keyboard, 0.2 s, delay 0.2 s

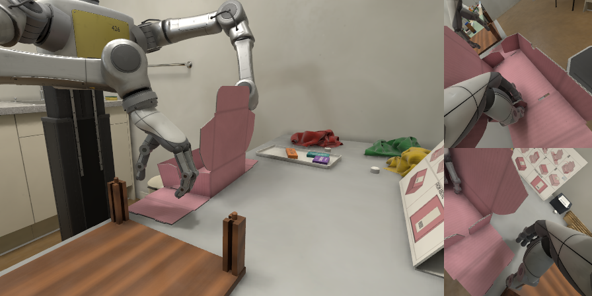R -121 190 491, -23 97 5, 95 23 -22, 77, tips 11 5 134, 25 98 136, 6 98 136, -12 98 132. L 28 248 801, 7 97 22, 45 -23 86, 0, tips 18 -47 131, 25 -62 133, 6 -61 130, -18 -118 129. Base. Camera 1037, 0 24 97, 100 -1 0

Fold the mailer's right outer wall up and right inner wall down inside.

R> f24 w1
